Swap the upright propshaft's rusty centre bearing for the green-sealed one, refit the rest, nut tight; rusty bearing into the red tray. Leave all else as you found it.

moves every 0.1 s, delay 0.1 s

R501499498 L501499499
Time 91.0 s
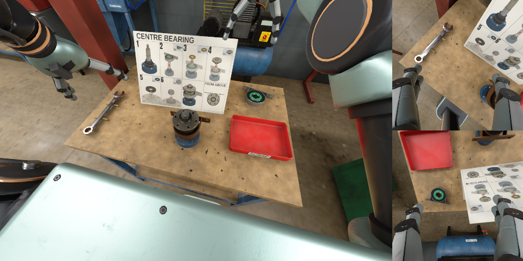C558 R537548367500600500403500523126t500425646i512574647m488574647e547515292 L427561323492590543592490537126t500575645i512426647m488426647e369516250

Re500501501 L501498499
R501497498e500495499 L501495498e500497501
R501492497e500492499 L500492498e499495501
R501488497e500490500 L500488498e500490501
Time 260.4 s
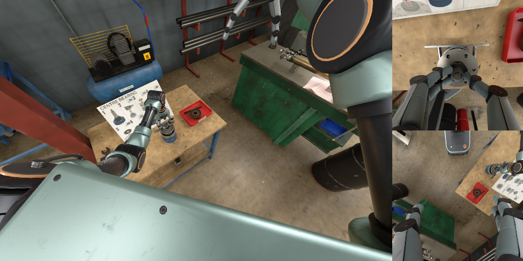C558 R537547366500600500403500523126t500425646i512574647m488574647e546515291 L446675369500600500586500551020t500520646i512483647m488483646e434619290

L500498499501514500500t500491496i500507497m500504498
L501498499501508500500t500488495i500510496m500505498
L501498498500503500500t500485494i500512496m500507498
Lt500482492i500515494m500510496
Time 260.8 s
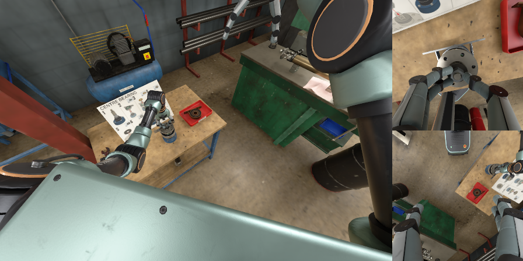C558 R537547366500600500403500523126t500425646i512574647m488574647e546515291 L446675369500600500594500535017t500518645i512483646m488485645e434619290

Lt500479491i500517494m500512496
Lt500479490i500518493m500512495
L500498498m500513495
Lt500480491i500517493m500512495
hold
L500498498500511500500
L500498498500529500500t500481492i500516494m500511496
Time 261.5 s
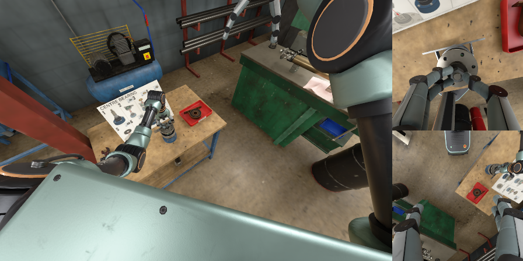C558 R537547366500600500403500523126t500425646i512574647m488574647e546515291 L446675369500600500594500535015t500517645i512484646m488486645e434619290

L500498498501542500500
L500498499501547500500
L500499500500488500500m500509496
Li500519492m500507497
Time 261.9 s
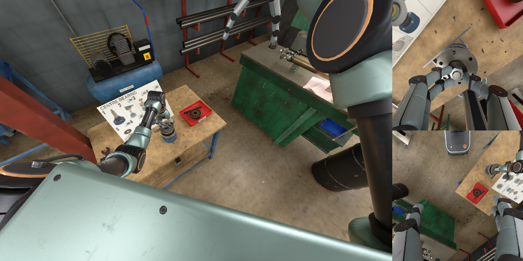C558 R537547366500600500403500523126t500425646i512574647m488574647e546515292 L446675369500600499599500483015t500517645i512482647m488488644e434619290

L500499502i500518494m500503499
Li500520492m500501500
hold
L500499499500500500500t500483493i500517494
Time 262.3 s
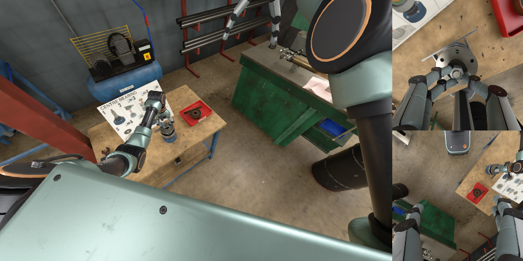C558 R537547366500600500403500523126t500425646i512574647m488574647e546515292 L446675369500600499599500510013t500516645i512481647m488492643e434619290

hold
hold
hold
L500499499
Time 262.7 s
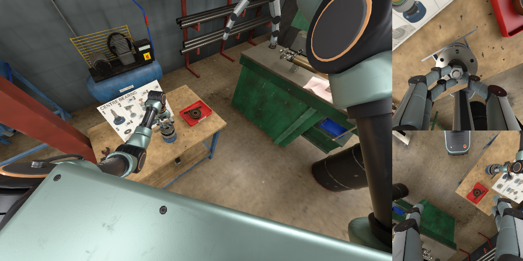C558 R537547366500600500403500523126t500425646i512574647m488574647e546515291 L446675369500600499599500510013t500516645i512481647m488491643e434619290

hold
L500499499
hold
hold
Li500518493m500500501
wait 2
Lt500485493m500500499
L499499500t500493497i500509497m500500499
L499499502t500501500i500500501m500499500
Lt500502500i500498500m500498501
Lt500502500i500497500m500496501
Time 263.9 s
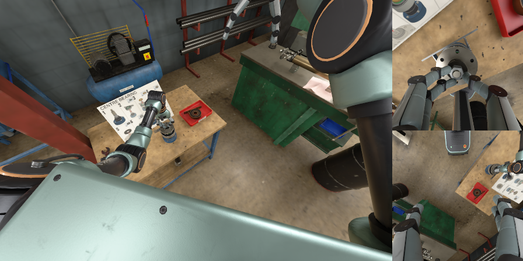C558 R537547366500600500403500523126t500425646i512574647m488574647e546515292 L446675369500600499599500510015t500518645i512480647m488491643e434619291

Lt500503500i500496500m500495501
Lt500508500i500492500m500485502
L499497501t500518499i500486499m500473502
L499494500501500500500t500515500i500490499m500471501
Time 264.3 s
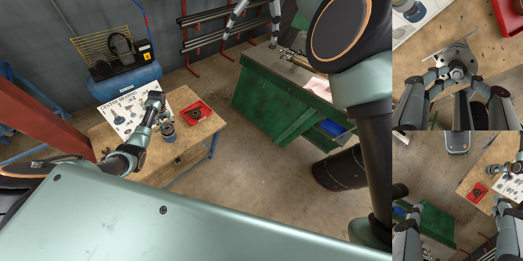C558 R537547366500600500403500523126t500425646i512574647m488574647e546515291 L446675369500600499599500510028t500524645i512474647m488483645e434619291

L500491498t500509500m500484501
L501490497m500497501
L501490498t500499500m500503501
L501493499t500499500
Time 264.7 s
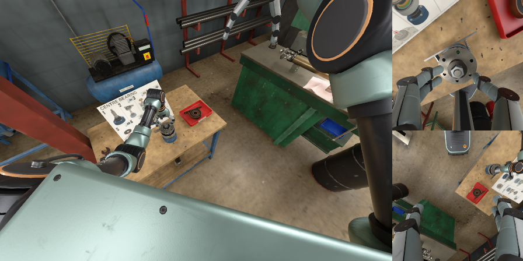C558 R537547366500600500403500523126t500425646i512574647m488574647e546515291 L446672369500600499599500510054t500536645i512466646m488463646e434619290

L501495499m500502500
hold
hold
hold
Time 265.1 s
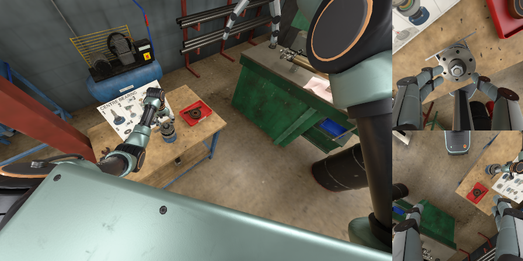C558 R537547366500600500403500523126t500425646i512574647m488574647e546515291 L446671369500600499599500510052t500535645i512466646m488466647e434619290

L500502498500495500500t500496500i500504500m500504500
L500504499500490500500t500488500i500512500m500512500
L500506499500487500500m500512500
L500507499501485500500t500488500i500512500m500512500
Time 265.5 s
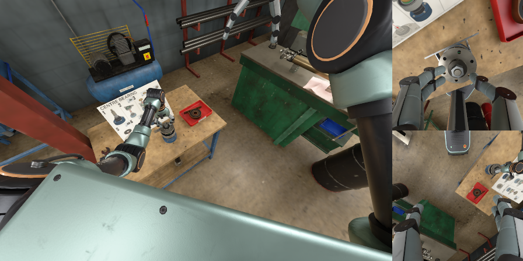C558 R537547366500600500403500523126t500425646i512574647m488574647e546515291 L446672369501600499598500520039t500528645i512472647m488472647e434619290

L501506499501486501500t500495500i500505500m500505500
L501504499500488501500t500492497i500506498m500506498
L500502499500493500500t500481493i500514495m500515495
L500500499t500472486i500522491m500522491
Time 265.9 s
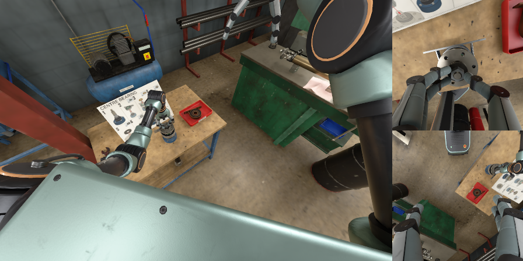C558 R537547366500600500403500523126t500425646i512574647m488574647e546515291 L446675369500600500592500538021t500519644i512481646m488481646e434619290

Lt500472486i500522491m500520492
Li500523491
hold
hold
Lm500516493
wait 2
L499499498500519500500
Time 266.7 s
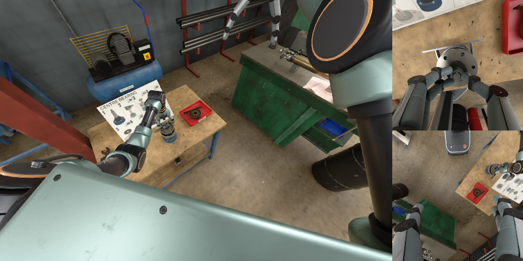C558 R537547366500600500403500523126t500425646i512574647m488574647e546515291 L446675369500600500592500539015t500516644i512483645m488487644e434619290

L499499498500539500500
L499499499500548500500
L500499499500496500500m500515494
hold
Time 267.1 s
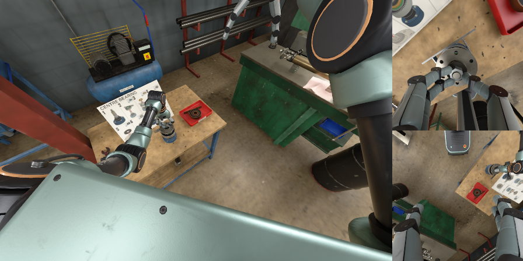C558 R537547366500600500403500523126t500425646i512574647m488574647e546515291 L446676369500600499600500496015t500516644i512481646m488488644e434619291

hold
hold
hold
Lt500478489i500520492m500512495
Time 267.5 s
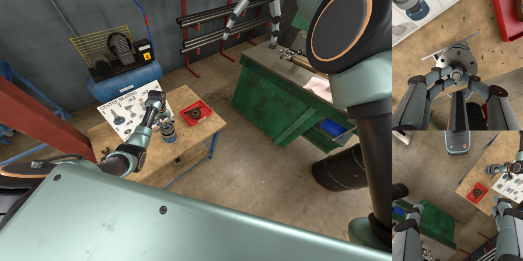C558 R537547366500600500403500523126t500425646i512574647m488574647e546515291 L446675369500600499599500517014t500516644i512482646m488487645e435619290

Lt500490496i500509497m500505498
Lt500501500i500499500m500499500
Lt500502500i500498500m500498500
Lt500503500i500497500m500497500
Lt500503500i500497500m500496500
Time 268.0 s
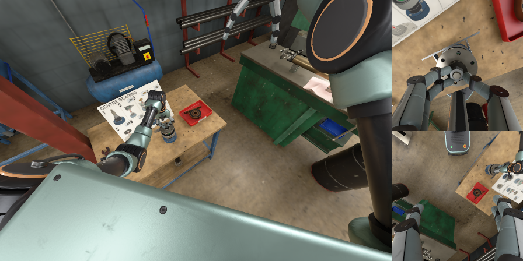C558 R537547366500600500403500523126t500425646i512574647m488574647e546515291 L446675369500600499599500517018t500518644i512480646m488486645e434619290

L500497499t500511501i500490500m500486501
L500494499t500515501i500488500m500479501
L501491499m500484501
L501489498m500492501
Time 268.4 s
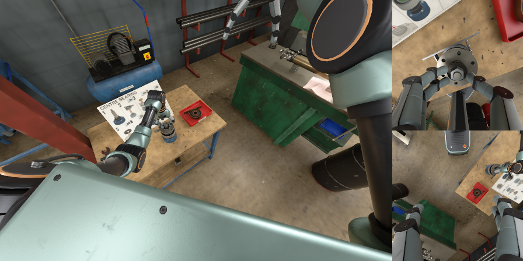C558 R537547366500600500403500523126t500425646i512574647m488574647e546515291 L446675369500600499599500517038t500528645i512472646m488474646e434619290

L501490498
L501493498
hold
hold
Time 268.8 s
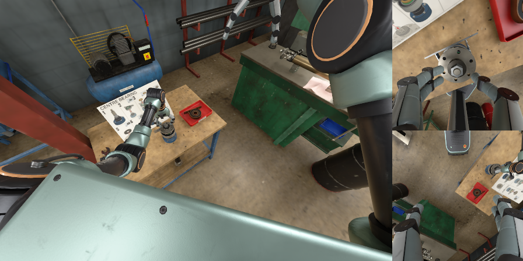C558 R537547366500600500403500523126t500425646i512574647m488574647e546515291 L446671369500600499599500517051t500535645i512467646m488466647e434619290

L500498499
hold
L500498498500501500500
L496497496500504500500
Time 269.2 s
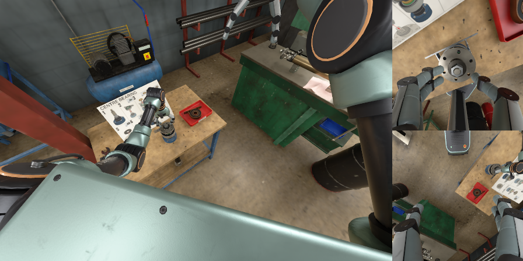C558 R537547366500600500403500523126t500425646i512574647m488574647e546515291 L446671369500600499599500517051t500535645i512467646m488466647e434619290

L490496493501508500500
L480493487501516500500
L472490482500523500500
L464489478500528500500
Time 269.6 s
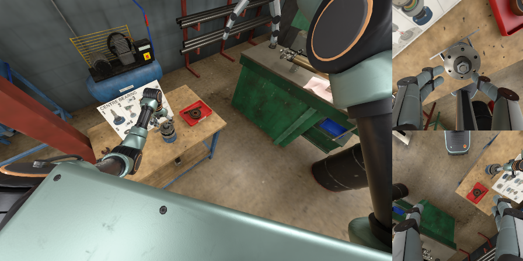C558 R537547366500600500403500523126t500425646i512574647m488574647e546515291 L441669366500600500600500503051t500535645i512467646m488466647e429620287

L459491475500533499500
L456496473500536499500
L456503474501536500500
L457512474501536500500
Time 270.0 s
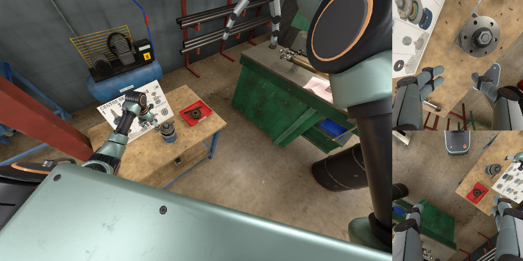C558 R537547366500600500403500523126t500425646i512574647m488574647e546515291 L425666356501600500590499457051t500535645i512467646m488466647e410619278

L458518474500536500500
L459521475500535500500
L460521476501535499500
L459522475501536500500
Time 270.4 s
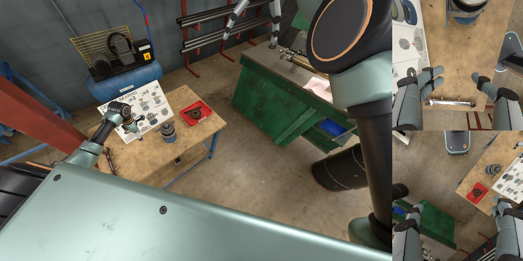C558 R537547366500600500403500523126t500425646i512574647m488574647e547515291 L407674346501600500556500417051t500535645i512467646m488466647e392612267

L458522474501536500500
L459522475501535500500
L459522475501536500500
L459522475501536500500
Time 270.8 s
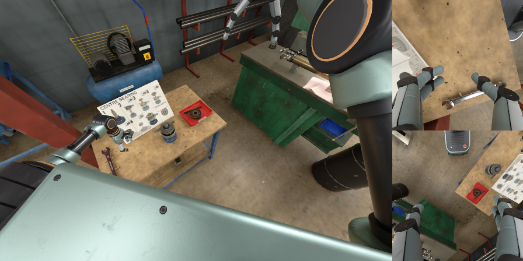C558 R537547366500600500403500523126t500425646i512574647m488574647e547515292 L389684335502600501506501400051t500535645i512467646m488466647e379602258

L459522474502536500500
L460522475502535501500
L460521475501535501500
L465518478501532501500
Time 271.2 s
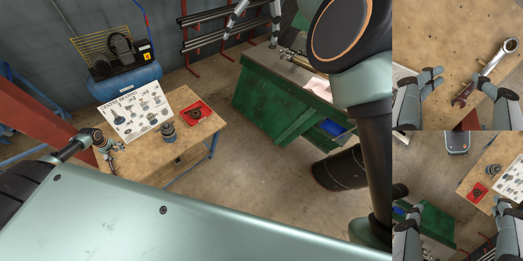C558 R537547366500600500403500523126t500425646i512574647m488574647e547515292 L371694324502600502454503411051t500535645i512467646m488466647e375596254

L470516481501527501500
L479511486501519500500
L487506491501513500500
L495502495
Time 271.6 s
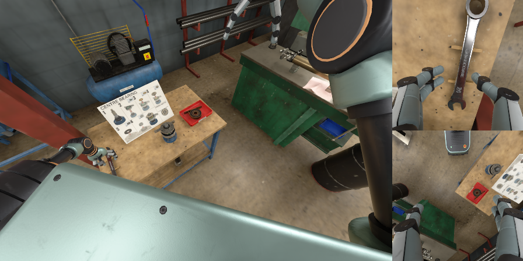C558 R537547366500600500403500523126t500425646i512574647m488574647e547515292 L358702317503600502424504435051t500535645i512467646m488466647e375597253

L499500497
hold
hold
hold
L501501499
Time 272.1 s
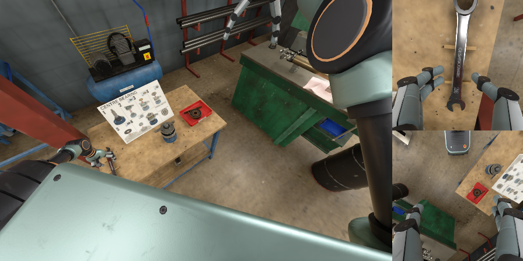C558 R537547366500600500403500523126t500425646i512574647m488574647e547515292 L356703316503600503421504439051t500535645i512467646m488466647e375597253

L501503499500501500500
L501504499
L501504499
L500504499
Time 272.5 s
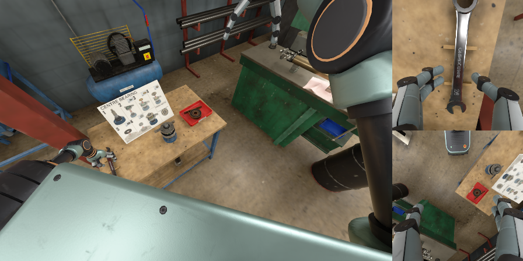C558 R537547366500600500403500523126t500425646i512574647m488574647e547515292 L356705316503600502420504440051t500535645i512467646m488466647e377599253

L500504499
L500505499500501501500
L501505499
L501504499
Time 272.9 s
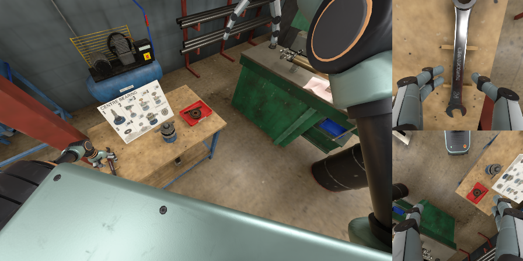C558 R537547366500600500403500523126t500425646i512574647m488574647e547515292 L356707316503600502420503441051t500535645i512467646m488466647e379601254

L501504499
L501504498
L501504498
L500504499500500500500
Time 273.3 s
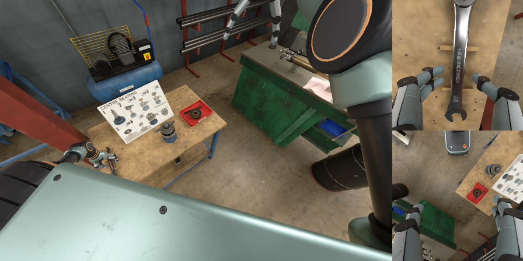C558 R537547366500600500403500523126t500425646i512574647m488574647e547515292 L356710316502600502420503441051t500535645i512467646m488466647e380603255

L500504499
L501504499
L501504499
L501498499
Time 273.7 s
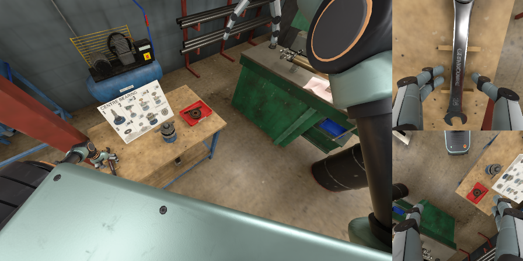C558 R537547366500600500403500523126t500425646i512574647m488574647e547515292 L356712316502600502420503441051t500535645i512467646m488466647e382605257

hold
hold
hold
hold
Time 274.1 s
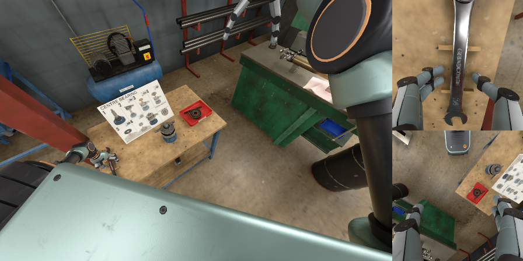C558 R537547366500600500403500523126t500425646i512574647m488574647e547515292 L356711316503600502420503441052t500535645i512467646m488466647e382605257

hold
L501497498t500496500i500504500m500504500
L501496497t500488500i500511500m500512500
L501496498i500512500m500512500
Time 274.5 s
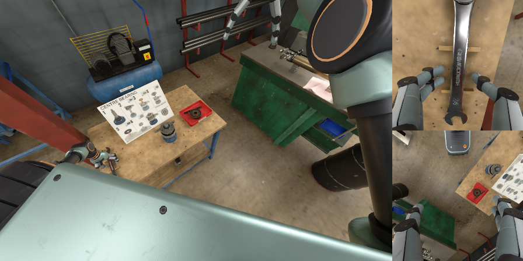C558 R537547366500600500403500523126t500425646i512574647m488574647e547515292 L356711316502600502420503441048t500533645i512468646m488468647e382605256

Lt500488500i500512500m500512500
Lt500489500i500511500m500512500
Lt500497499i500502499m500503499
Lt500488495i500509497m500510496
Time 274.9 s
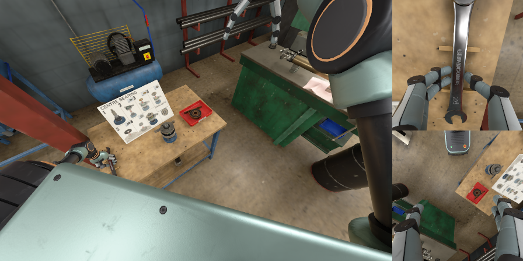C558 R537547366500600500403500523126t500425646i512574647m488574647e547515292 L356711316503600502420503441022t500520646i512481647m488481647e381604256

Lt500477489i500517493m500518492
Lt500471485i500522491m500524490
Lm500523490
Li500522491m500524490
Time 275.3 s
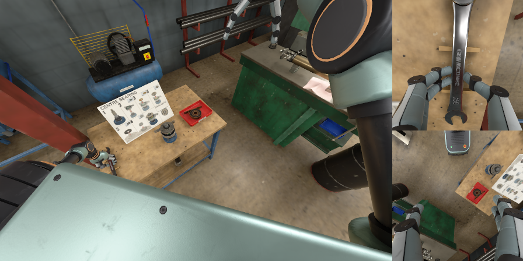C558 R537547366500600500403500523126t500425646i512574647m488574647e547515292 L356711315503600502420503441019t500518644i512482646m488482646e381604256

Lt500472486
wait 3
L501495499
L501492499
L501487499
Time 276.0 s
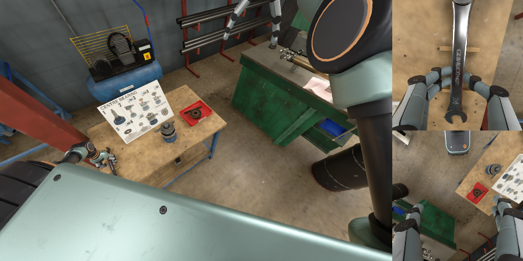C558 R537547366500600500403500523126t500425646i512574647m488574647e547515291 L356710316503600502419503441019t500518644i512482646m488482646e381604256

L504483500
L512478502500501500500
L523476504500503500500
L536477508500504500500
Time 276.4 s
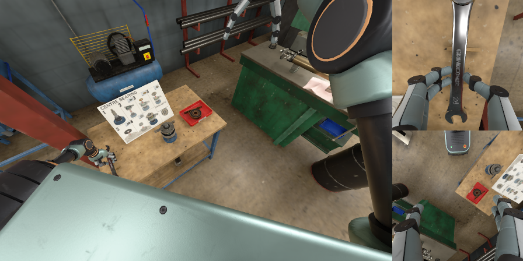C558 R537547366500600500403500523126t500425646i512574647m488574647e547515292 L360703317502600502419503442019t500518644i512482646m488482646e377599253

L545478511500505499500
L551477513500506499500
L553478512500506500500
L555480511500506500500
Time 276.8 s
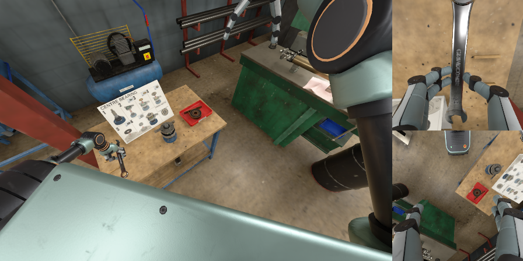C558 R538547366500600500403500523126t500425646i512574647m488574647e547515292 L379694322503600501414503448019t500518644i512482646m488482646e375596251

L556481509500506499500
L556483506500506499500
L557484504501507500500
L557485502501507500500
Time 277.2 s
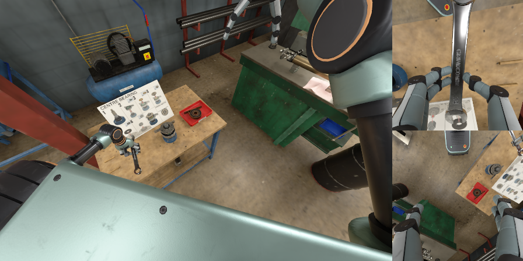C558 R537547366500600500403500523126t500425646i512574647m488574647e547515291 L403687326503600501410503457019t500518644i512482646m488482646e381604251

L559486501500506500500
L559486501500506500500
L559486501500506500500
L558486501500506500500
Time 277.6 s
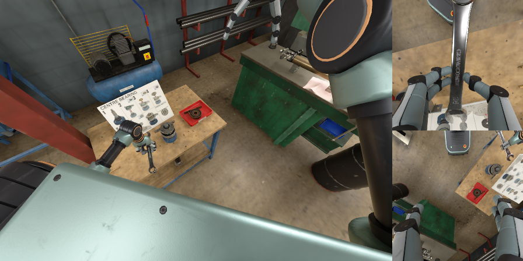C558 R537547366500600500403500523126t500425646i512574647m488574647e547515291 L428682328503600501406503466019t500518644i512482646m488482646e398619251

L556487501500506499500
L551488501500506499500
L544489500500505500500
L532491500500503500500
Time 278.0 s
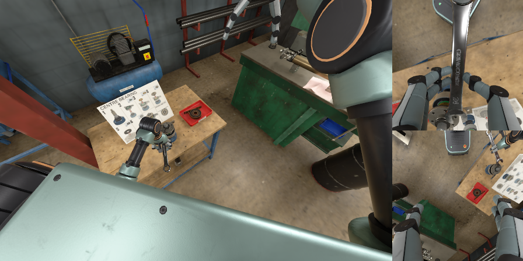C558 R537547366500600500403500523126t500425646i512574647m488574647e546515291 L451677329504600501404504474019t500518644i512482646m488482646e424630252

L519494499500502500500
L509497499
hold
hold
